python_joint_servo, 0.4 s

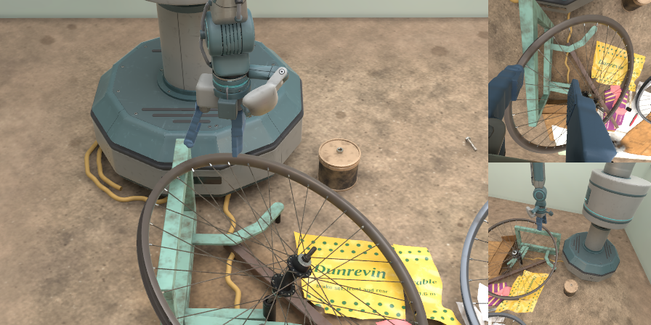R joints -15 77 106 5 -4 19, 449 110 366, 3 0 -100, 15 99 0, 72. Torso joints 10. Camera 1488 171 1285, -73 -3 -68, -2 100 -2
arm.servo_j([-0.261, 1.336, 1.853, 0.084, -0.076, 0.327])
arm.gripper.move(0.072)
torso.move(0.010)

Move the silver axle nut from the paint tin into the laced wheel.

arm.servo_j([-0.472, 1.438, 1.858, -0.021, -0.208, 0.769])
arm.gripper.move(0.061)
